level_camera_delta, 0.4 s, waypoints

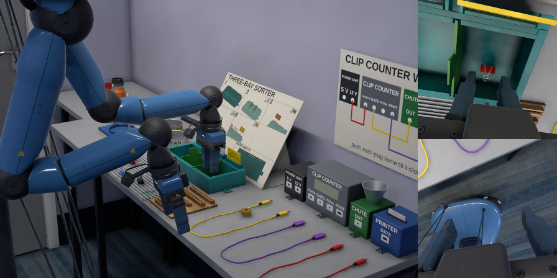R -75 713 1373, 19 98 7, 35 0 -94, 94. L 8 787 1866, 1 100 0, 53 0 -85, 33. Base. Camera 851, 0 35 94, 100 0 0

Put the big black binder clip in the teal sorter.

R500500500 L455465501500509500523 B500500500
